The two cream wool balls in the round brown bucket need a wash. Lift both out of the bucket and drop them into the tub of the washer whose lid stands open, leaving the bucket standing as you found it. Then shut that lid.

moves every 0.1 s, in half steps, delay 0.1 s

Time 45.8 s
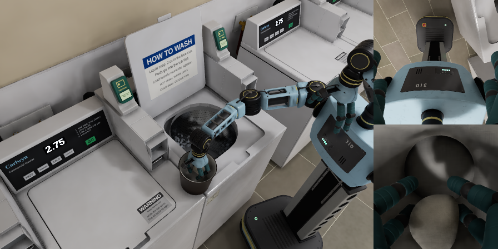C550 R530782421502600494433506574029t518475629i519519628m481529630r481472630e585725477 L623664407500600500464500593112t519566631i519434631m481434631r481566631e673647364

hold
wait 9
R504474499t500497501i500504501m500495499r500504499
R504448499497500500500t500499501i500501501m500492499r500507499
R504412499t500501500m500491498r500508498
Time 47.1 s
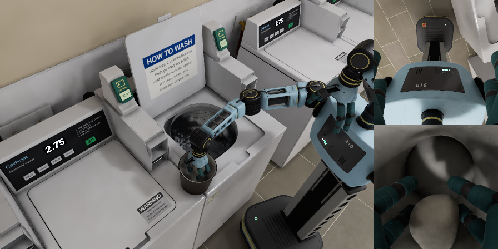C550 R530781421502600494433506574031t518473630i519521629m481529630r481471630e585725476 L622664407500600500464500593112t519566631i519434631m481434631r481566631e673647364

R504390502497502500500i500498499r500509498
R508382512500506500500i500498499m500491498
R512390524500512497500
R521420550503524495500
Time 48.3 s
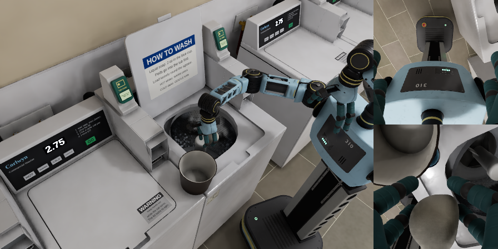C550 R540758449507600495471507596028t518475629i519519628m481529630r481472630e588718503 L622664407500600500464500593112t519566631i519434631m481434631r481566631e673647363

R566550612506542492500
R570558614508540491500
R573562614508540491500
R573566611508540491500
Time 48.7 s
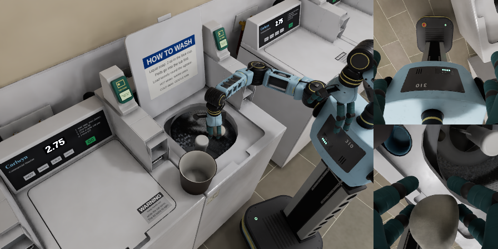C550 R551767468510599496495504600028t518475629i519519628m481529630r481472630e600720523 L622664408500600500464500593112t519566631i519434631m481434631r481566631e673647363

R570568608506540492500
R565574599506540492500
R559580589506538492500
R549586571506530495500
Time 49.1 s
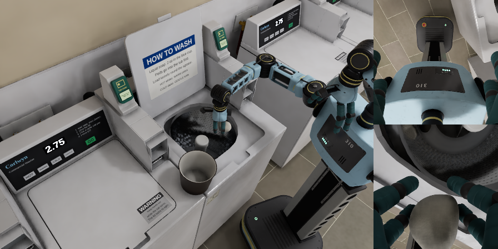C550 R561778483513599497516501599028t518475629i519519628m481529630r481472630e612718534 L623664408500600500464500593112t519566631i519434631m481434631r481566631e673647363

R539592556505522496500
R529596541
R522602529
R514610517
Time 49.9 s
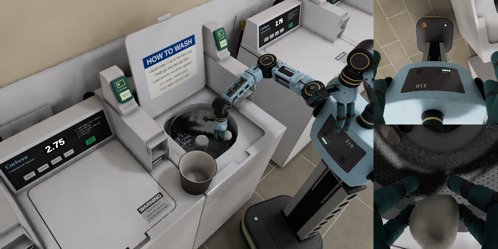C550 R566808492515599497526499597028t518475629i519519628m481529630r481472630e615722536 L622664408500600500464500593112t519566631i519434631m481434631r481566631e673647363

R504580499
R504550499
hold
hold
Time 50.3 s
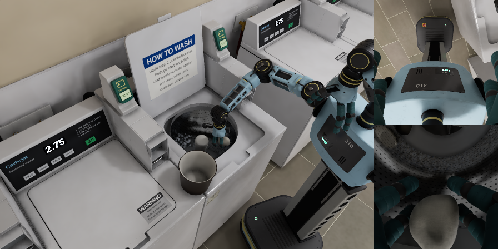C550 R566821492515599497526499597028t518475629i519519628m481529630r481472630e612728533 L622664407500600500464500593112t519566631i519434631m481434631r481566631e673647363

hold
hold
R502498499
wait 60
Rt500497500i500504501m500495499r500504499
Rt500489502i500514503m500505501r500494501
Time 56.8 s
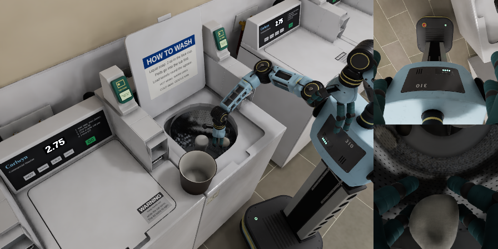C550 R566821492515599497526499597029t518474629i519520628m481529630r481472630e612728533 L622664407500600500464500593112t519566631i519434631m481434631r481566631e673647363

Rt500483502i500523503m500514501r500486501
Rt500485501i500521502m500515501r500485501
Rm500512500
Rm500506500
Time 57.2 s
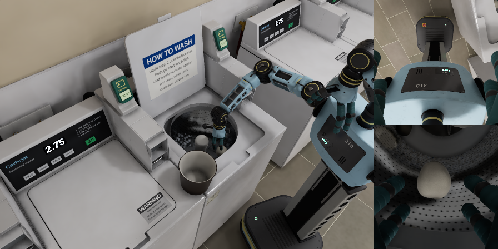C550 R566821492515599497526499597065t518458631i519540631m481541632r481459631e612728533 L622664407500600500464500593112t519566631i519434631m481434631r481566631e673647363

Rr500498500
hold
hold
R502496499
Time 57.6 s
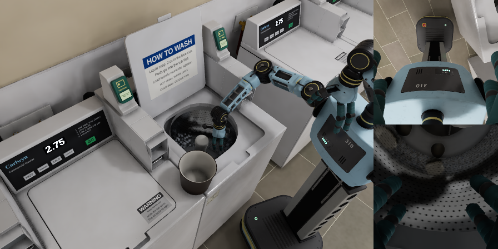C550 R566821492515599497526499597071t518457631i519544631m481544632r481456631e612728533 L622664407500600500464500593112t519566631i519434631m481434631r481566631e673647363

hold
hold
hold
R503494500
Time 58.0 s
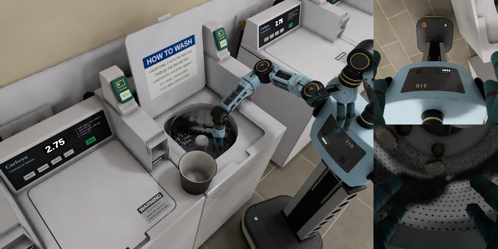C550 R566821492515599497526499597071t518457631i519544631m481544632r481456631e612728533 L622664407500600500464500593112t519566631i519434631m481434631r481566631e673647363

R504478499
R504458499500502503500
R503424497500506503500
R502394499500508506500
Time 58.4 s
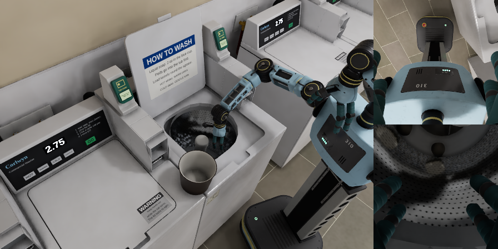C550 R566816492514599497527499596071t518457631i519544631m481544632r481456631e614726534 L622664407500600500464500593112t519566631i519434631m481434631r481566631e673647363

R502370499500510506500
R503358497500510506500
R502356487500510506500
R500360479500510506500
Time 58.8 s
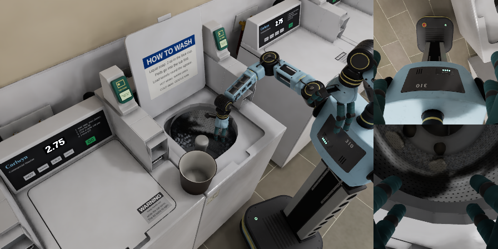C550 R566799492510599496531500595071t518457631i519544631m481544632r481456631e617720538 L623664407500600500464500593112t519566631i519434631m481434631r481566631e673647363

R499370464498516507500
R497380450495522512500
R497390434491530518500
R495400420488536520500
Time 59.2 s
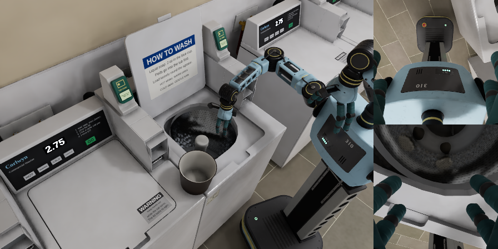C550 R565778486503600494541504591071t518457631i519544631m481544632r481456631e620714540 L622664407500600500464500593112t519566631i519434631m481434631r481566631e673647363

R494408406487540522500
R490416396485542523500
R489420391485542526500e457508474
R490422388485542526500e448506466
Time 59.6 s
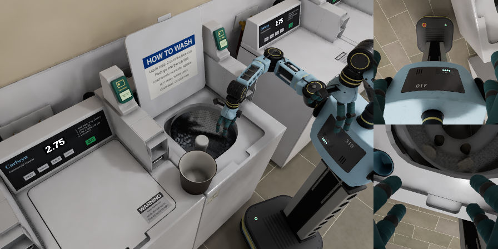C550 R564766473491599489556514582071t518457631i519544631m481544632r481456631e618715539 L623664408500600500464500593112t519566631i519434631m481434631r481566631e673647363

R491422387485542526500e439508452
R493422386485542526500e432512445
R490426388485542526500e429510437
R488430390485540526500
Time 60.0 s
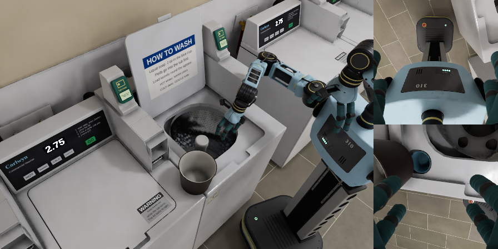C550 R561754456475596485569528566071t518457631i519544631m481544632r481456631e609716533 L622664407500600500464500593112t519566631i519434631m481434631r481566631e673647363

R484442398482540525500
R482454405481540524500
R479468416477538522500
R477480423477536522500
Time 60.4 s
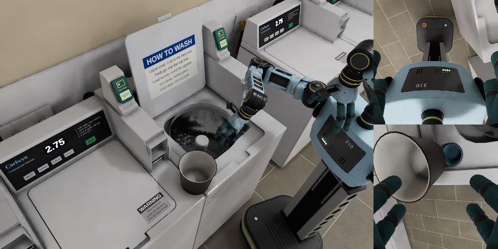C550 R558746441460590484577542548071t518457631i519544631m481544632r481456631e599717522 L622664407500600500464500593112t519566631i519434631m481434631r481566631e673648364

R480488439479530518500
R484492450482524515500
R491494468488516510500
R496496483
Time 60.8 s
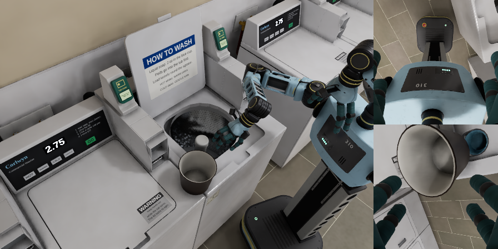C550 R554743432449584482579554530071t518457631i519544631m481544632r481456631e594719514 L622664407500600500464500593112t519566631i519434631m481434631r481566631e673648364

hold
hold
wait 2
R503506497 L503506497
R503522497e500522500 L503522497e500518497
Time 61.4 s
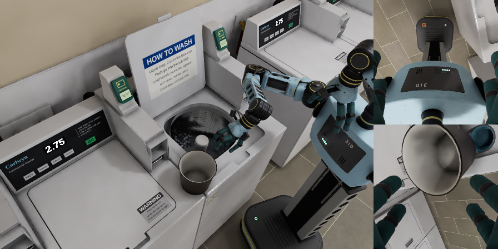C550 R554743430447583482579556527071t518457631i519544631m481544632r481456631e593719512 L622664408500600500464500593112t519566631i519434631m481434631r481566631e673648364

R504542499e500540500 L504542499e499536496
R503560500e501558502 L504560499e500552494
R503564500e501562502 L504564499e500558494
R502562499e500562500 L503564497e499560496
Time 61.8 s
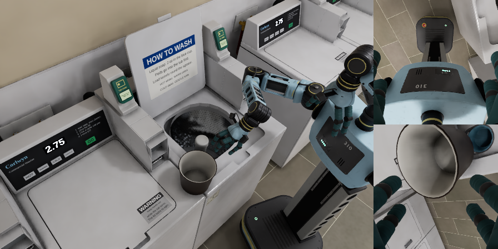C550 R554748430447583482579556527071t518457631i519544631m481544632r481456631e593724513 L623669407500600500464500593112t519566631i519434631m481434631r481566631e673651363

R502558499e500560500 L503560497e499560498
R503550497e499556498 L504552499e497560503
R504534499e497546497 L504536499e496550508
R504518499
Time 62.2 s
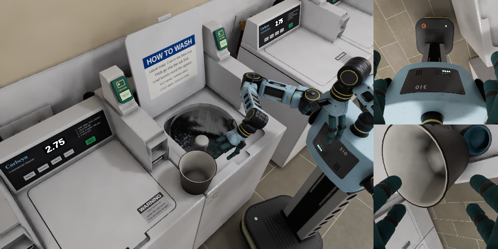C550 R554758430447583482579556527071t518457631i519544631m481544632r481456631e593733513 L622679407500600500464500593112t519566631i519434631m481434631r481566631e673660362

hold
hold
hold
R499522496t500503500i500498500m500499500r500502500
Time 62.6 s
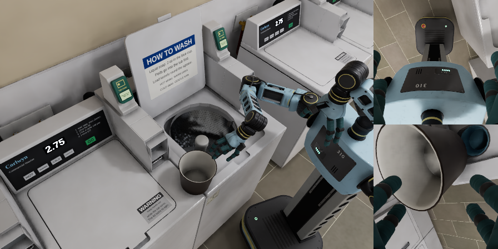C550 R554760430447583482579556527071t518457631i519544631m481544632r481456631e593736512 L623681408500600500464500593112t519566631i519434631m481434631r481566631e673664364

R493544495t500512500i500489500m500489500r500512500
R489564493t500512500
R488570495t500512500i500489500m500489500r500512500
R486564493i500488500m500488500r500512500
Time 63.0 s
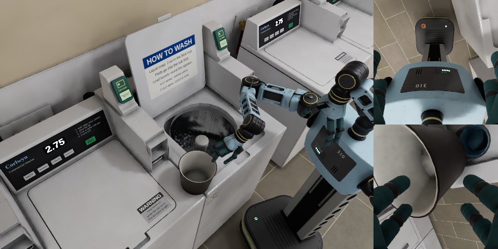C550 R552767430447583482579555527052t518467631i519535631m481536632r481465631e593738513 L622681407500600500464500593112t519566631i519434631m481434631r481566631e673664364

R486556493t500505500i500495500m500490500r500505500
R488548492t500505500i500494500m500494500r500506500
R488542492t500503500i500496499m500496499r500504499
R493530495t500506499i500490498m500492498r500510498
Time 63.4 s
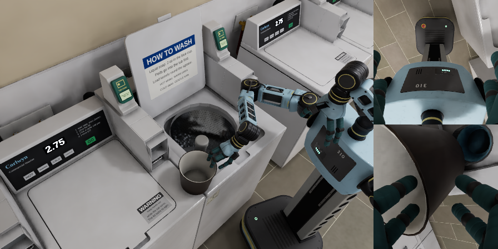C550 R550776429447583482579555527036t518475631i519527631m481526632r481474631e594742512 L623681408500600500464500593112t519566631i519434631m481434631r481566631e673664364

Rt500501500i500498500m500498500r500501500
hold
R502500499
hold
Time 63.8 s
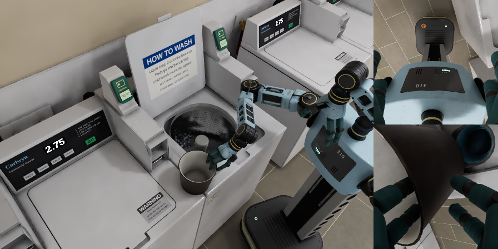C550 R549778428447583482579556527031t518476631i519524631m481524631r481476631e594743512 L622681408500600500464500593112t519566631i519434631m481434631r481566631e673664364

Rm500501500
Rt500505500i500494500m500494500r500505500
hold
Rt500505500r500505500
Rt500505500i500494500m500494500r500505500
Rt500505500i500494500m500494500r500505500
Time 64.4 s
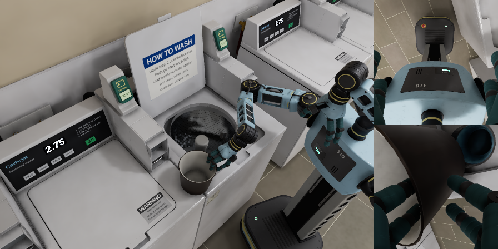C550 R549778428447583482579556527022t518481631i519519631m481519631r481480631e594743512 L622681408500600500464500593112t519566631i519434631m481434631r481566631e673664364

Rt500505500i500494500m500494500r500505500
Rt500501500i500494500m500494500r500505500
Rt500499500i500494500m500494500r500505500
Ri500494500m500494500r500505500
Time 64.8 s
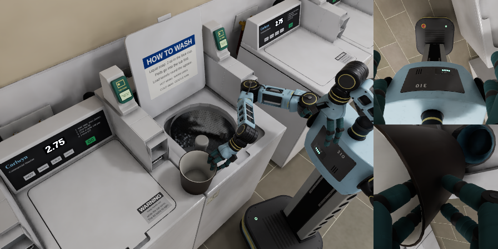C550 R549778428447583482579556527011t518485631i519513631m481512632r481485631e594743512 L622681408500600500464500593112t519566631i519434631m481434631r481566631e673664364

Ri500494500m500494500r500506500
Rt500501499i500498499m500498499r500502499
Rt500507497i500491495m500490494r500510495
Rt500513495i500483490m500482489r500519490
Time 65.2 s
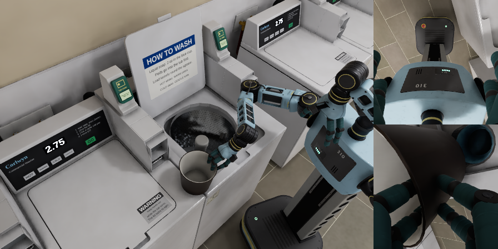C550 R549778428447583482579556527006t518485631i519507631m481508632r481488632e594743512 L623681408500600500464500593112t519566631i519434631m481434631r481566631e673664364

Rt500515494i500478487m500476486r500524487
Ri500480488
hold
R502492499500500503500
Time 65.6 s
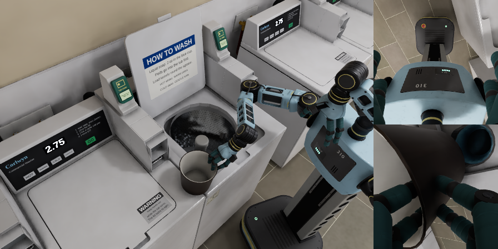C550 R549779428448583482579555527001t518488630i519505630m481506630r481490630e594743512 L622681408500600500464500593112t519566631i519434631m481434631r481566631e673664364

R502478499
R497466497m500478488
R480462486
R458468475
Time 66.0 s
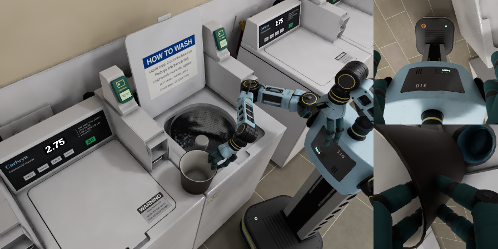C550 R549777428447583482579555527001t518488630i519505630m481506630r481490630e594742512 L622681408500600500464500593112t519566631i519434631m481434631r481566631e673664364

R431478459500500503500
R409486448
R396492442
R392494440
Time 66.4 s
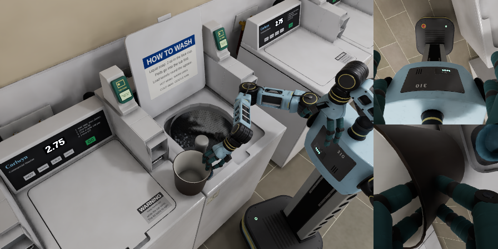C550 R540773424448583482579555527001t518488630i519505630m481506630r481490630e590742505 L622681408500600500464500593112t519566631i519434631m481434631r481566631e673664364

R389494440
R391496443
R393496451
R398496463
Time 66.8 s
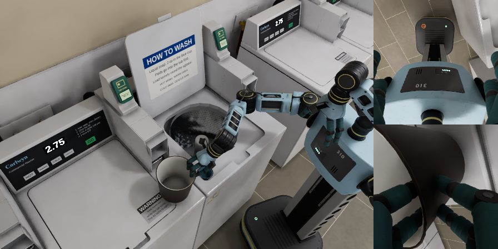C550 R522773414448583482579555527001t518488630i519505630m481506630r481490630e586741491 L622681408500600500464500593112t519566631i519434631m481434631r481566631e673664364

R401496476
R405496486
R410496495
R419500500
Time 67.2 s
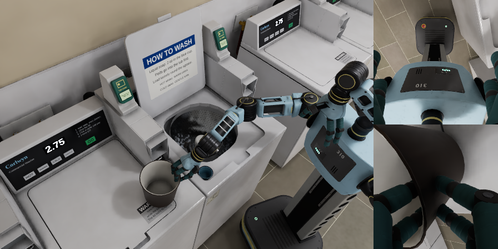C550 R505773409448584482579555527001t518488630i519505630m481506630r481490630e585737474 L622681407500600500464500593112t519566631i519434631m481434631r481566631e673664364

R440506501
R463516503
R483522501
R494528502
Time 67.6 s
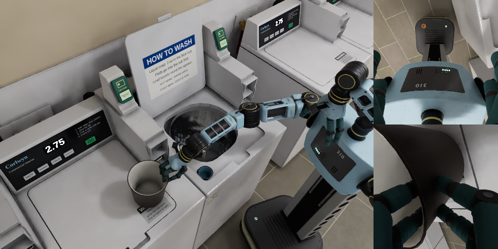C550 R496774409448583482579555527001t518488630i519505630m481506630r481490630e586735466 L622681407500600500464500593112t519566631i519434631m481434631r481566631e673664364

hold
R503512500
hold
hold
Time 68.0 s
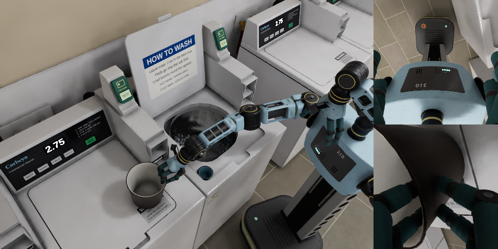C550 R494778410447583482578556527001t518488630i519505630m481506630r481490630e586736464 L622681407500600500464500593112t519566631i519434631m481434631r481566631e673664363

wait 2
R503498500t500510496i500485492m500483491r500518491
Rt500503499i500495498m500494498r500506498
R503500500t500499500i500501500m500501500r500499500
Rt500497500i500503500m500503500r500497500
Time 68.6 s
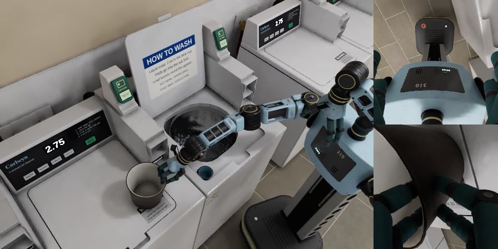C550 R494778409447583482578556527002t518487630i519506630m481507631r481489631e586736464 L623681407500600500464500593112t519566631i519434631m481434631r481566631e673664364

Rt500496500i500505500m500505500r500496500
R504500502500500500500t500482500i500523500m500523499r500483499
Rt500478501i500526501m500525500r500479499
Rt500487501i500520501m500519500r500484500
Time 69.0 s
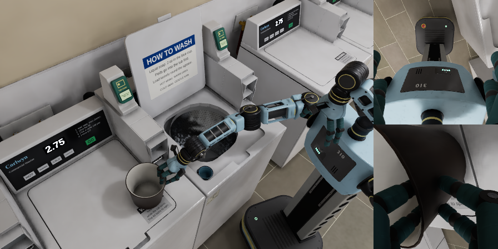C550 R494778409447583482578556527016t518481630i519513630m481514631r481483631e586736464 L623681407500600500464500593112t519566631i519434631m481434631r481566631e673664364

Ri500509500r500493500
Ri500503500m500503500
hold
R502500499
R499500498
